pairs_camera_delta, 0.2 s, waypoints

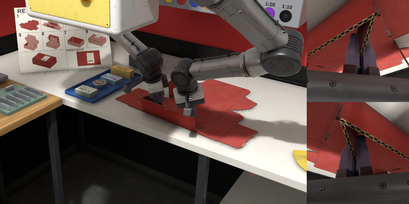R 133 35 1374, 19 74 65, -98 21 5, 2. L 18 -11 1455, 19 73 66, -13 -64 76, 2. Camera 701, 3 -89 -45

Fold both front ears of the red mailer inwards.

R: position x=-9 y=+6 z=-3 rotation rx=-2.6 ry=-12.4 rz=-10.4 grip=-2 | L: position x=+1 y=+11 z=-9 rotation rx=+3.1 ry=+11.6 rz=+10.7 grip=-2
